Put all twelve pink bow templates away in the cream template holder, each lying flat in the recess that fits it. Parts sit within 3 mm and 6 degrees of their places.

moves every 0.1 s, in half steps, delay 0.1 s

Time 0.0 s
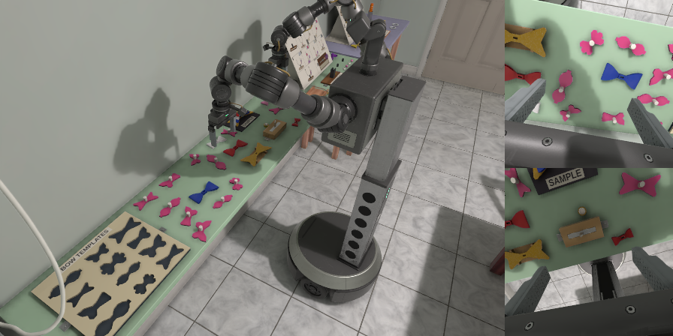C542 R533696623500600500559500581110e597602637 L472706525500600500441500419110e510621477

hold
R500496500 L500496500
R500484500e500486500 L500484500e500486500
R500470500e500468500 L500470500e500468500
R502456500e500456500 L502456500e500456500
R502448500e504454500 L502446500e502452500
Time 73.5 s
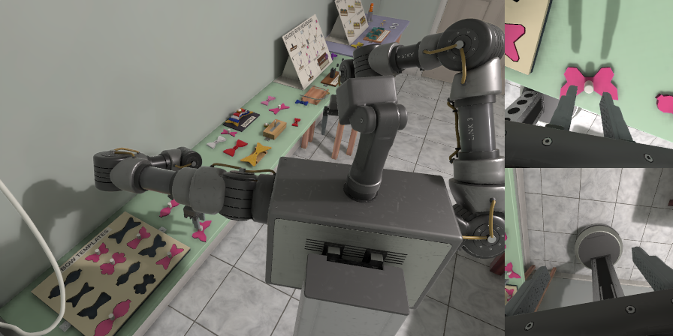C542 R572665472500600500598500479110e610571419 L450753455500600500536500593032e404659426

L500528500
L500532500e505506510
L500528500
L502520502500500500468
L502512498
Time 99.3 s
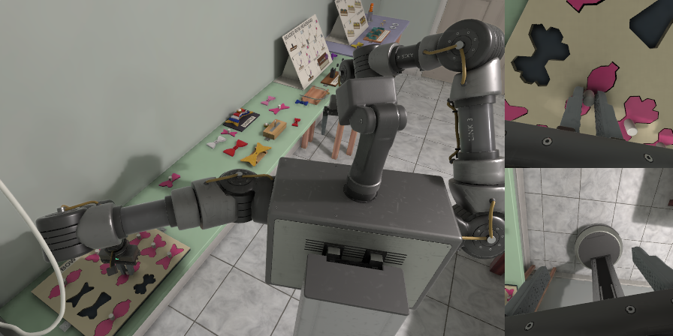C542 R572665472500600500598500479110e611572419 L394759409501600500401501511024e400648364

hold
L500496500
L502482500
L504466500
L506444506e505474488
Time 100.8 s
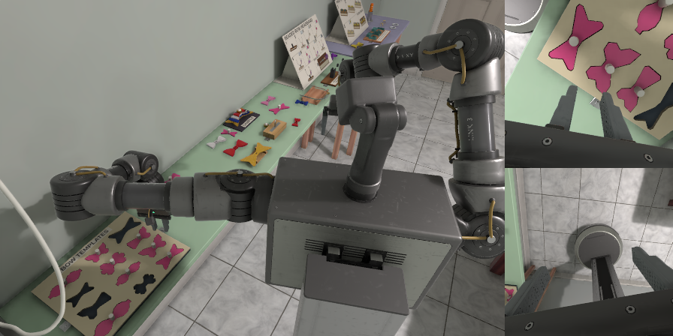C542 R572665472500600500598500479110e611571419 L423741445500600500401500516032e396647397

L571502590500504500500
L571500590
L571498588500504500500
L571498590
L571500590500504500500
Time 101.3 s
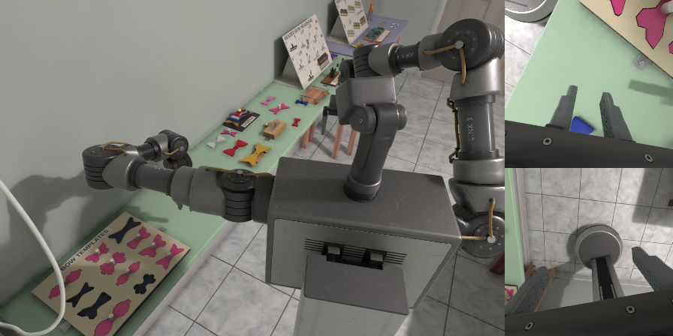C542 R572665472500600500598500479110e611572419 L440741466500600499402500519032e401651421

L571500590500504500500e550508601
L571500590502504500500e556496597
L571498590e564486597
L571498590500504500500e571482594
L571498588500504500500e577480590
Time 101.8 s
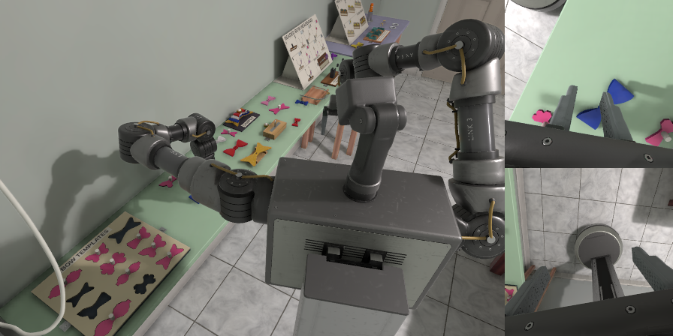C542 R572665472500600500598500479110e611572419 L459741489500600500402500522032e416652449

L571500590e581482584
L569504590502502500500e584492575
L567512586502504500500e586506569
L560530573e581518556
L545548556
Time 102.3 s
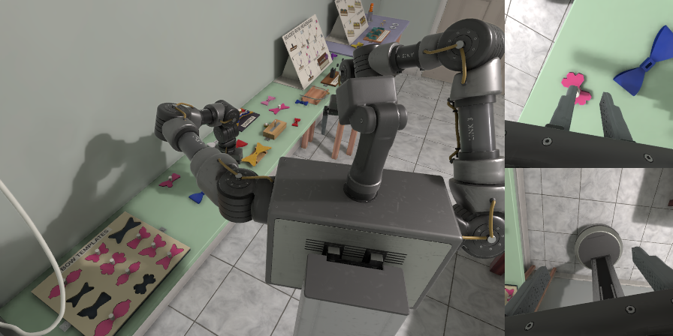C542 R572665472500600500598500479110e610571419 L480744514500600500403500525032e443650472

L524550533
L509542514500502500500
L500522500
L498508498
L500500498502500500500
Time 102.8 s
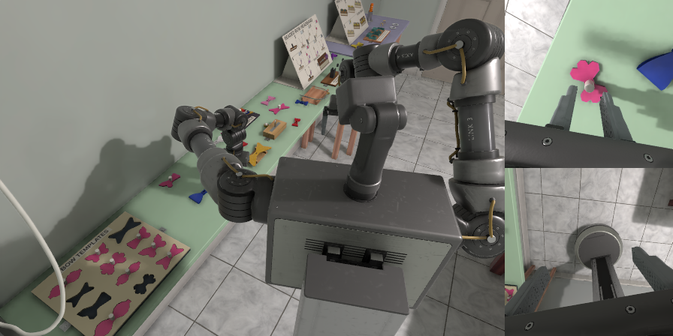C542 R572665472500600500598500479110e611571419 L483753518500600499403500526032e450656476

hold
hold
L498508500
L498518500
L498528498
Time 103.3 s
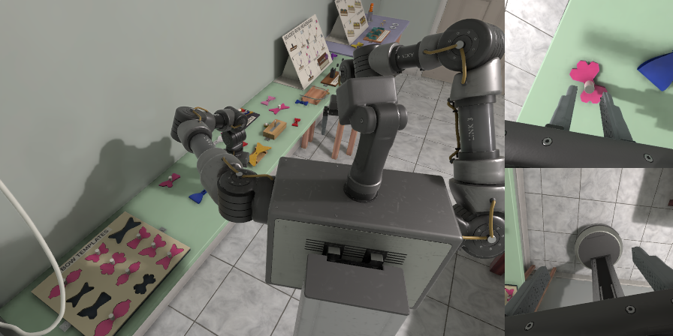C542 R572665472500600500598500479110e611572419 L483754518500600500403500526032e450656475

L500532498
L502528500
L502520500500500500468
L502512500
L500504500
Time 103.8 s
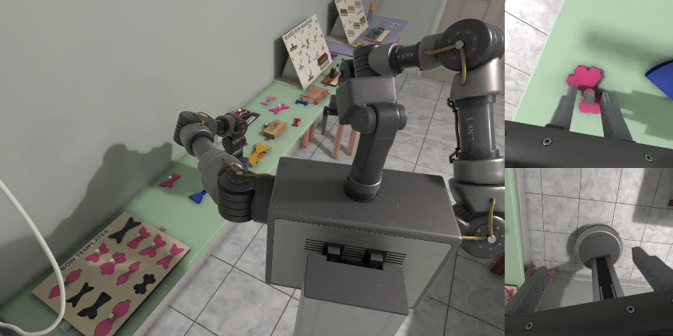C542 R572665472500600500598500479110e611572419 L483761518500600500403500526023e451661476

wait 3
L500500500
hold
hold
L500484500
L500462500
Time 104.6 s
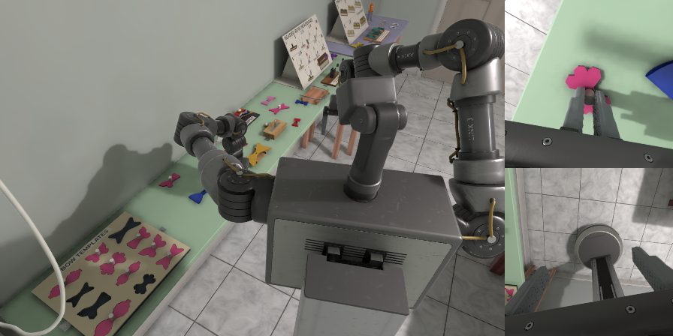C542 R572665472500600500598500479110e611572419 L483761518500600500403500526013e451661476

L496434494500504500500
L491418482500508500500e467446488
L480416463500510500500e451444479
Re502500500 L467430440498514500500e436454462
L451458419498516500500e423474446
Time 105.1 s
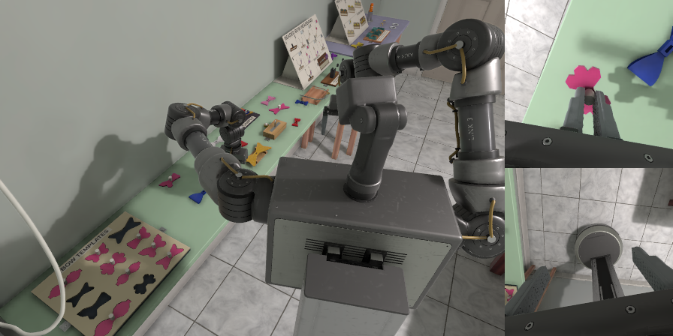C542 R572665472500600500598500479110e611572419 L481744515500600501405500530013e444651473

L443480405498518500500e416486437
L440494399498518500500e418494430
L442498399498520500500
L444500399498520500500
L442500399500520500500
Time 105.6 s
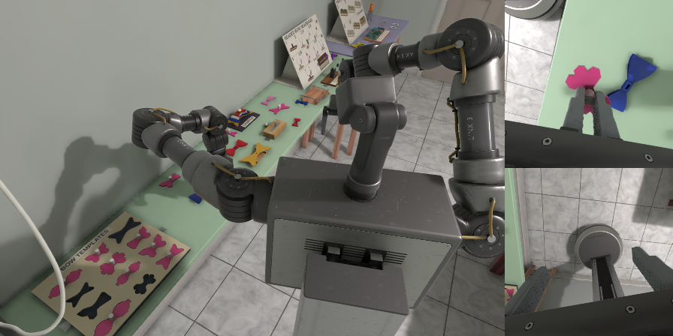C542 R572665472500600500598500479110e611571419 L466738491500600500411500545013e423647456

L442500401500520500500
L442500399498520500500
L442500399498522500500
L442500401500522500500
L444500401500522500500
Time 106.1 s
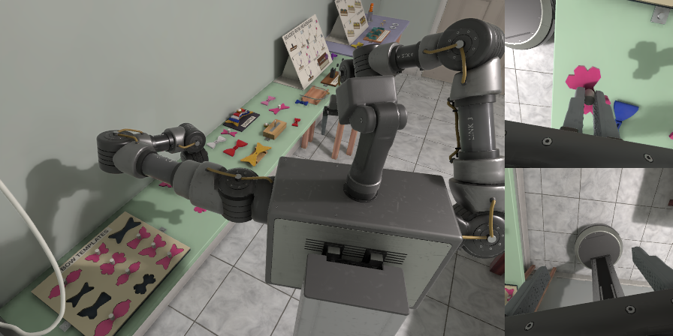C542 R572665472500600500598500479110e611571419 L449738463500600500422500563013e403650425

L442500401498520500500
L444500401498520500500e475512369
L444500401500520500500e482504363
Re498500498 L444500401500520500500e492478364
L442500399500520500500e505450374
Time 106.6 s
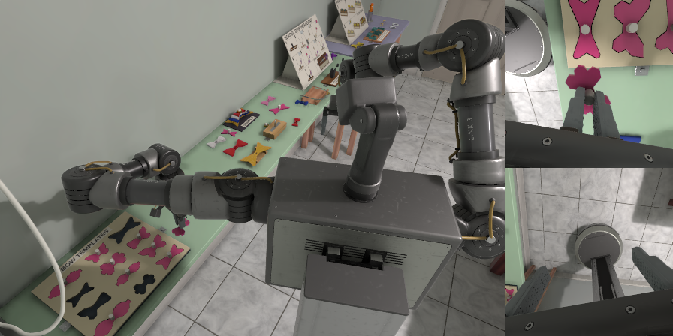C542 R572665472500600500598500479110e611572419 L435739439500600500434500575013e396651398

L442498399500520500500e515446377
L440498401500520500500e525462372
L442502401500518500500e533474376
L444510403500518502500e538484388
L451526413500516502500e537500406
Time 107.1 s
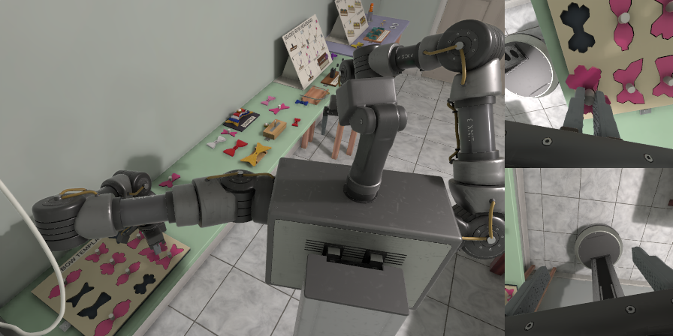C542 R572665472500600500598500479110e611572419 L419739414500600500448500586013e400641364

L460542434500514500500e528518432
L476544461500510500500
L489538485500508500500
L498522496
L500508500
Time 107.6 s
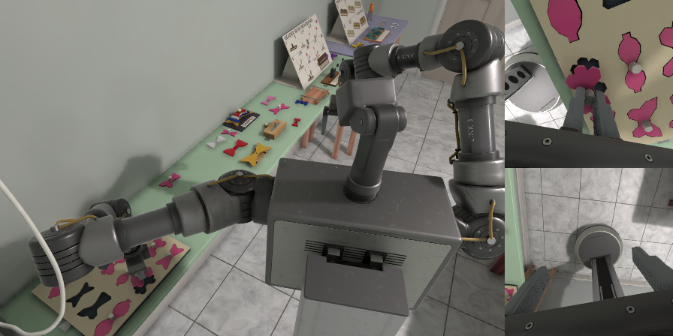C542 R572665472500600500598500479110e611572418 L410749399500600500459500591013e406644349

L502500500
hold
hold
hold
L500520500
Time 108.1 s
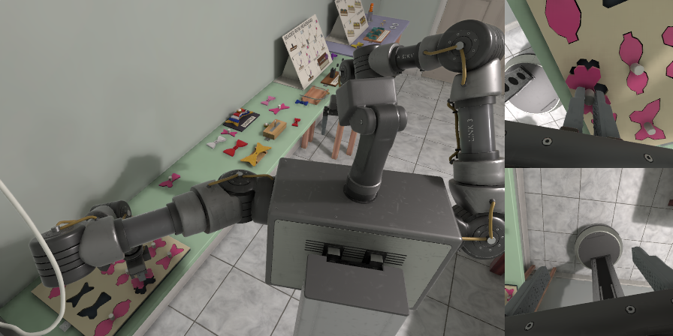C542 R572665472500600500598500479110e611572419 L410749399500600500459500591013e406644349

L500538500
L500538500
L500526500
L500516500
L500512500
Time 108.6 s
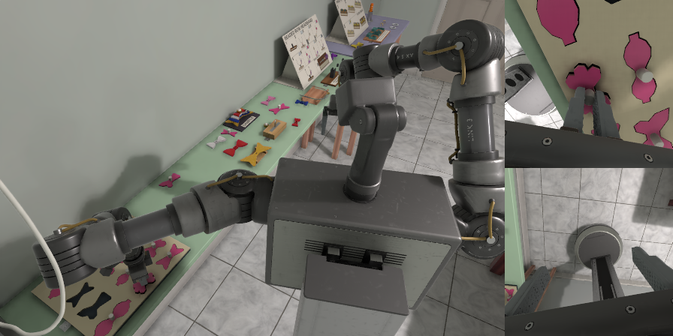C542 R572665472500600500598500479110e611572419 L410756399500600500459500591013e405649351

L502510500
L502510500
hold
hold
hold
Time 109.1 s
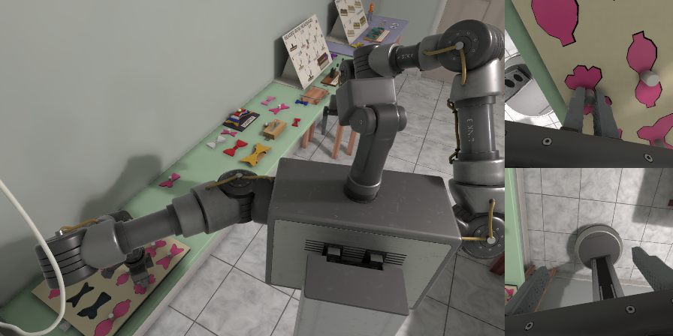C542 R572665472500600500598500479110e611572419 L410759399500600500459500591013e405651351

L500500500500500500519
hold
hold
hold
L500490500
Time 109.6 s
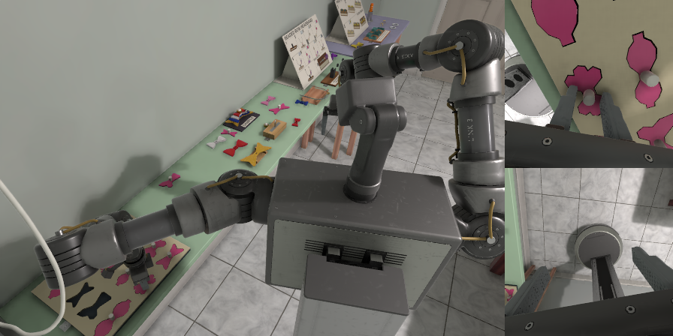C542 R572665472500600500598500479110e611572419 L410759399500600500459500591032e405651351

L500476500e502486492
L502454504e502474494
Re502498502 L505434514e502462500
L510432535e491464523
L518444563e479476551
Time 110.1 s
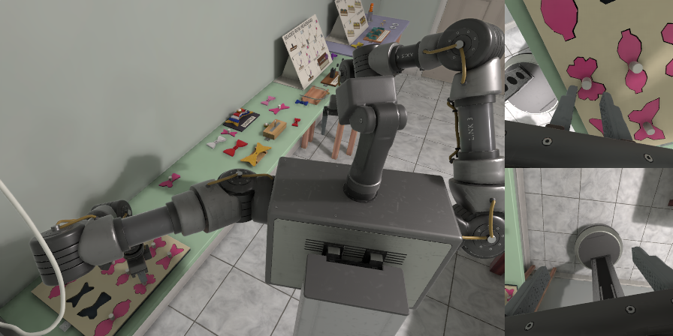C542 R572665471500600500598500479110e611572419 L411746402500600500459500591032e404643351

L523462591e467492584
L526480605e464508606
L526494611500498500500
L526500611
L528500609
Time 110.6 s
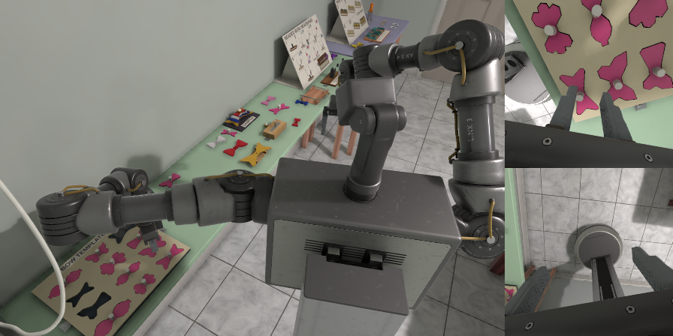C542 R572665472500600500598500479110e611572419 L417741425500600500458500591032e398644372

L530500610
L528498611
L526498609
L528500611
L528500609500498500500
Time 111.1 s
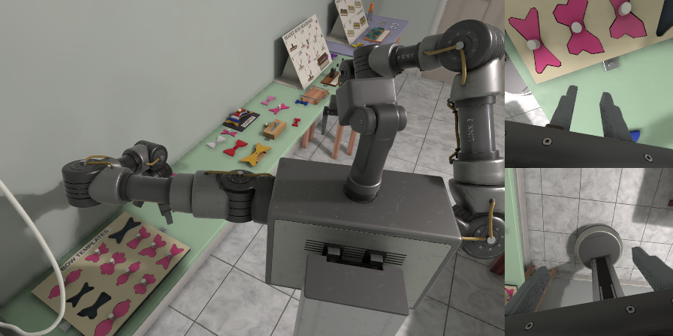C542 R572665472500600500598500479110e611572419 L425741457500600500458500591032e398649409

L528500609
L528500609e530510602
L528500611e540506602
L526498611e543502594
L526500609
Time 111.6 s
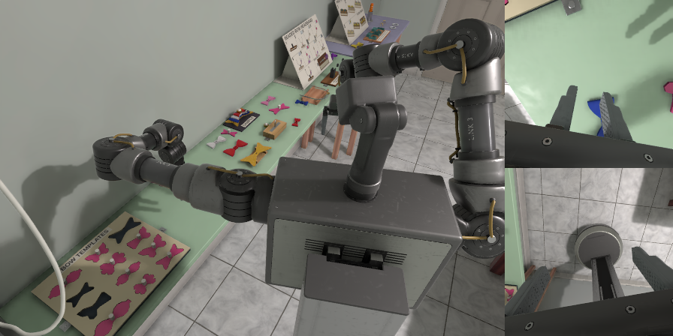C542 R572665472500600500598500479110e611572419 L433741486500600499457501590032e408652436

L526498609
L528500607
L530500606e573488592
L528500603e581478586
L524496601502498502500
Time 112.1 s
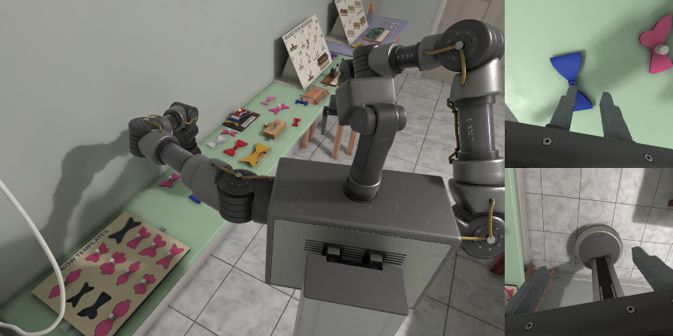C542 R572665472500600500598500479110e611572419 L441741514501600499457501590032e426651460

L519500581
L513500557
L506500534
L503500512
hold
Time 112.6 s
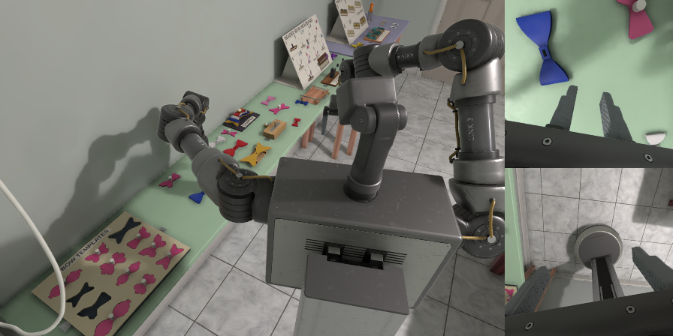C542 R572665472500600500598500479110e611572419 L444741528500600499456500590032e440651470

hold
hold
B502500499
B507500498
B515500495
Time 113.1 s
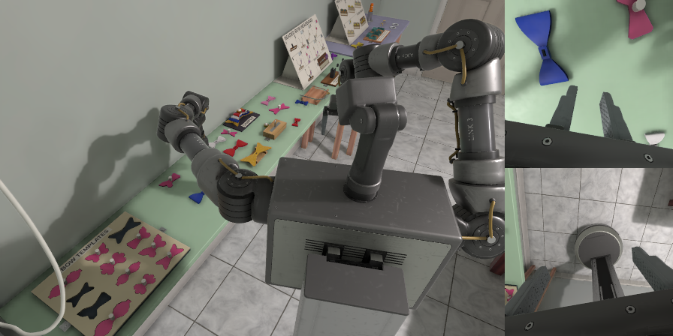C542 R572665472500600500598500479110e611572420 L445741528500600500456500590032e440652472

B524500491
B532499486
L502504508 B539499482
B546499482
B553499482
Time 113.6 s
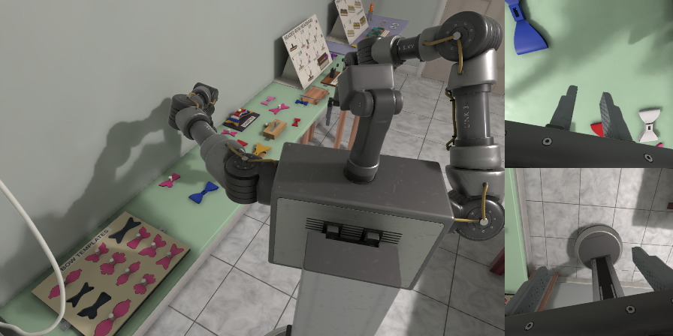C542 R581665489500600500597500475110e617572435 L456741550500600500460500592032e449652493

B558499480
L502500502 B563498478
B566498477
B569498477
B571498478
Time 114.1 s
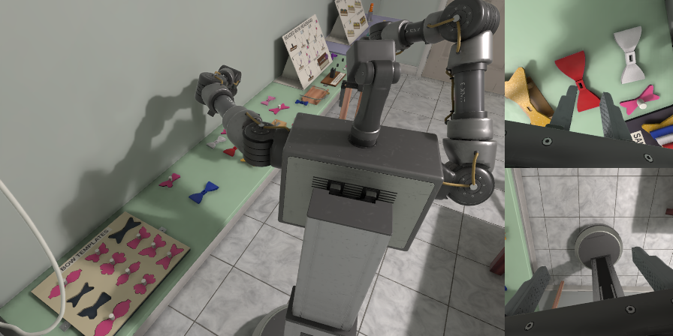C542 R599665519500600500595500467110e631572462 L479741590500600500467500594032e468652534

B572498477
B571498478
B569498478
B569498478
B565498480
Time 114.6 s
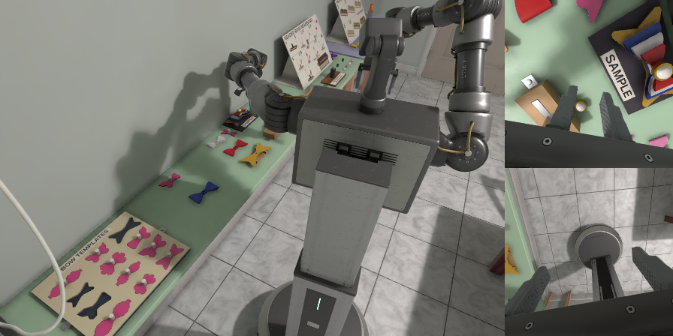C542 R620665547500600500592500460110e645572485 L506741628500600500475500597032e488652568

B561499481
L498498498 B555499483
B550499484
B543499486
L500498496 B536499489
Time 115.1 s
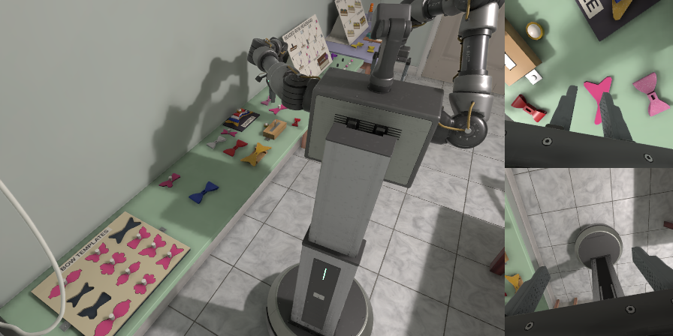C542 R640666572500600500589500454110e662572508 L532741659500600500482500598032e511652603

B528499492
B520499494
B512500497
hold
hold
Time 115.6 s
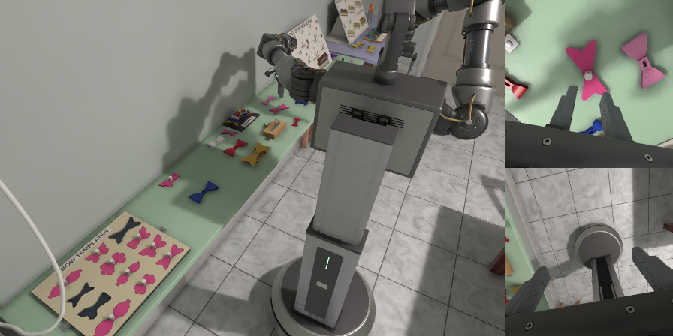C542 R648666581500600500588500452110e670572518 L542741671500600500484500599032e522652617

hold
hold
hold
hold
hold
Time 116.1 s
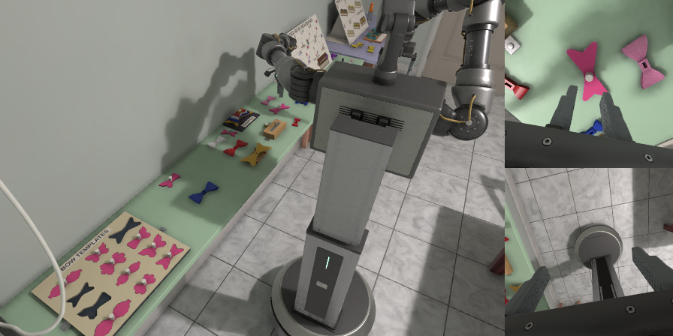C542 R648665580500600500588500452110e669572518 L542741670500600500484500599032e521652617

hold
hold
hold
L500512500
L498528502
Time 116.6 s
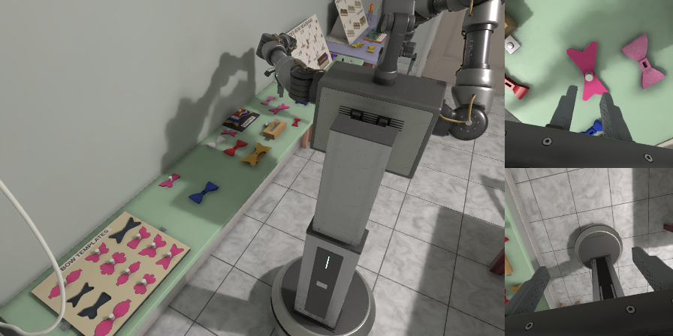C542 R648665580500600500588500452110e670572518 L542742670500600500484500599032e522652617

L498548500
L498562500
L498566498
L500558498
L502544500
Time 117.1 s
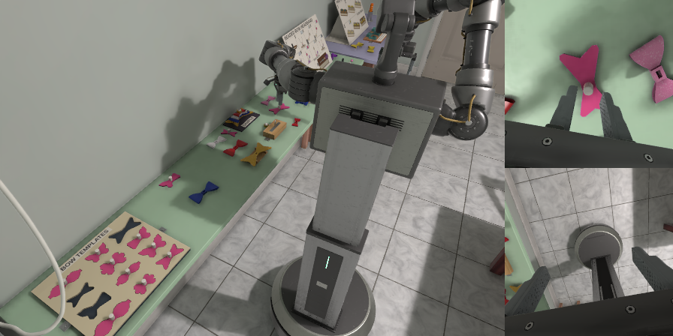C542 R648665580500600500588500452110e670572518 L541755671500600500484500599032e525660617

L502528500500500500468
L500514500
hold
L500500500
hold
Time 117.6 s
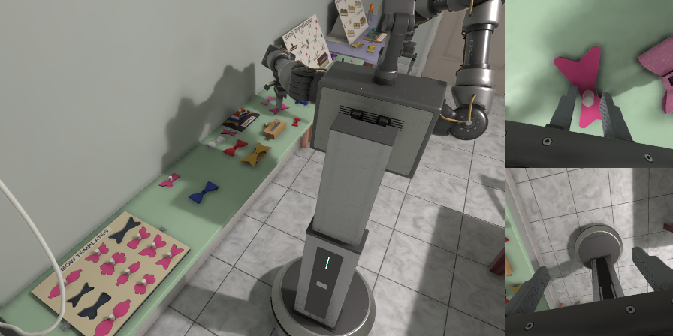C542 R648665580500600500588500452110e670572518 L542761671500600500484500599030e528664617

hold
hold
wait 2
L500488500
L500472500
L500450500
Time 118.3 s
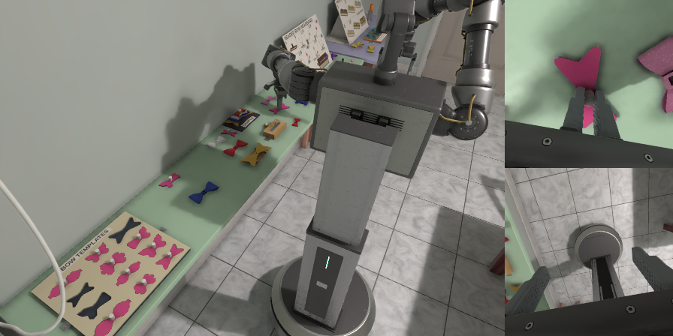C542 R648665580500600500588500452110e670572518 L542760671500600500484500599013e528664617

L500432500
L500424498
L500426498
L500442498
L500462500
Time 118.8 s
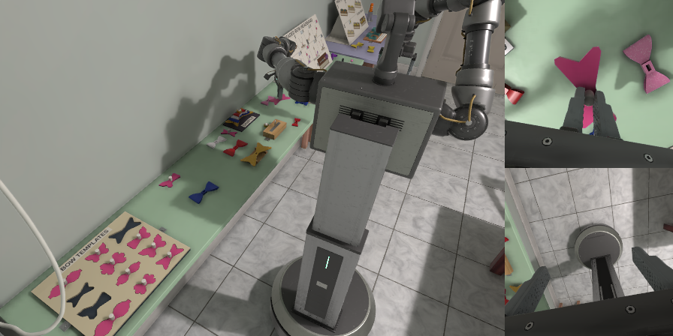C542 R648665580500600500588500452110e670572518 L542742671500600500484500599013e521652617

L502482500
hold
hold
hold
B499500500
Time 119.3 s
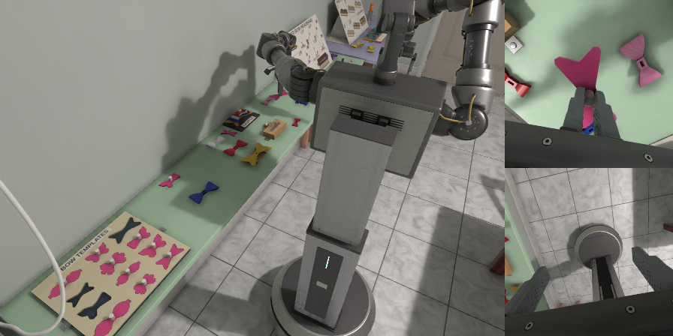C542 R648665580500600500588500452110e670572518 L542738671500600500484500599013e521651617

B493500502
B480500507
B465500512
B453499516
B444499519
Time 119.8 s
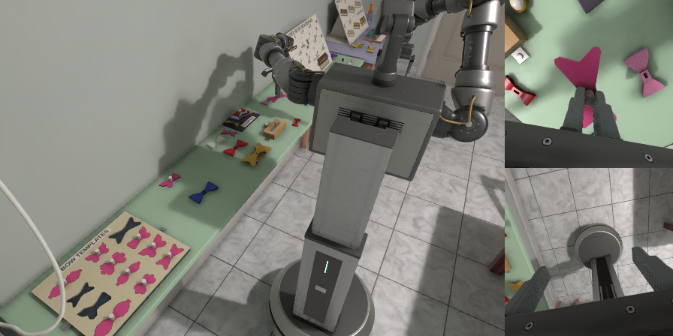C542 R642666574500600499589500454110e662572509 L534740662499600499482501598013e511651603

B439499521
R498496492 L498494494 B438499520
B440499520
B446499518
B457499515
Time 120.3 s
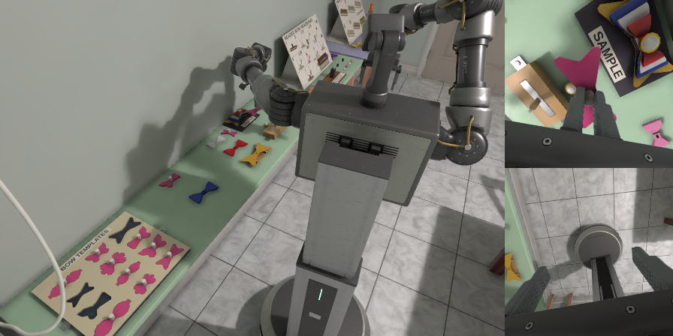C542 R619665547500600500592500460110e646572486 L504738627500600500474500597013e488651569

L502502502 B470500510
B484500504
L506504508498500502500
L507504510
hold
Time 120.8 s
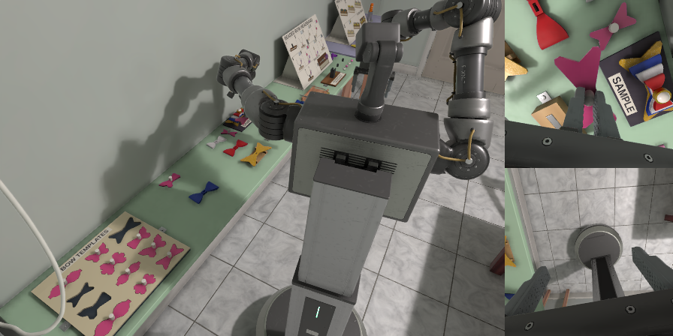C542 R612665537500600500593500463110e642572479 L496738615500600500472500596013e483651560

hold
hold
hold
hold
hold
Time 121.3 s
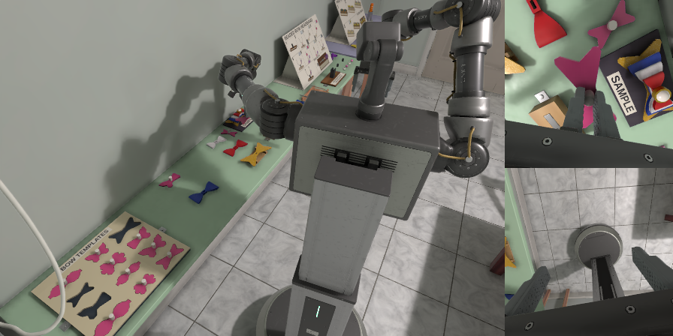C542 R612665538500600500593500463110e642572480 L495738615499600499472500596013e483651560

hold
hold
L489498485
L478496469e457484484
L461496448500498500500e430472468
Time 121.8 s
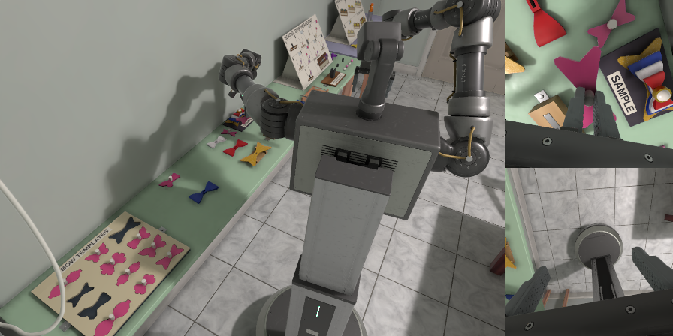C542 R613665539500600500593500463110e642572480 L496739615499600499472501596013e482651559

L450500429e413478451
L441502415498496500500e404490439
L439500411e404496431
Re500496502 L437498407500496500500e410500423
L437498405
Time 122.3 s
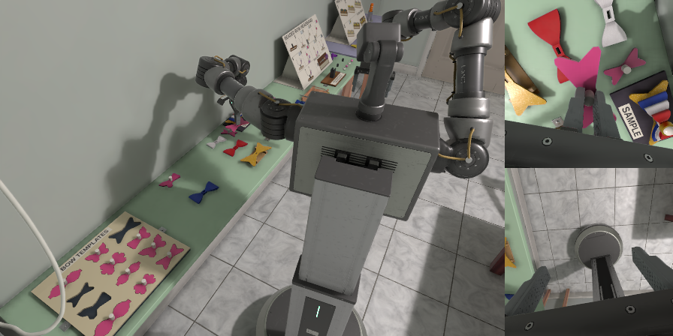C542 R613665538500600500593500463110e642572479 L482738597499600499470500595013e460647546

L435498408500496500500
L437500409
L437498409498496498500
L437498407
L437500407500496500500
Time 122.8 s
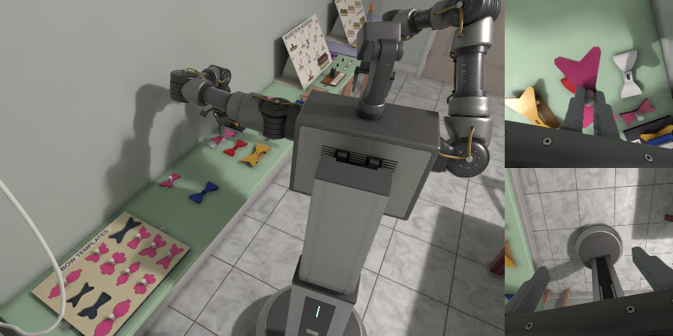C542 R613665538500600500593500463110e642572480 L463738570500600499466501594013e436649518

L437500407
L437500407500496500500
L437500407e468494398
Re500500502 L437500409500496500500e477474403
Re500502500 L435498408e483456407
